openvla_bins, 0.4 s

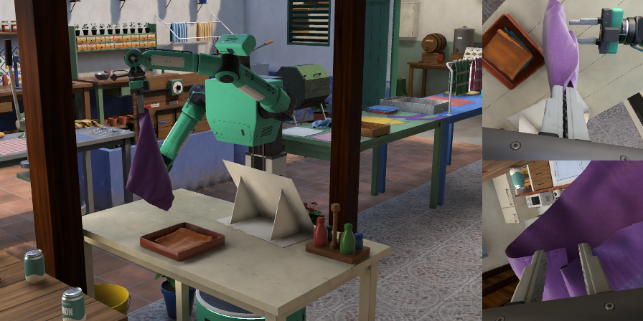R -397 92 2582, 16 32 -93, 99 -5 16, 36. L -396 -202 2484, 12 97 23, 4 -24 97, 2. Base. Camera 887, -1 -97 -24

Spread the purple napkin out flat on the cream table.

128 127 128 128 128 128 83 128 128 128 128 128 128 0 128 128 128
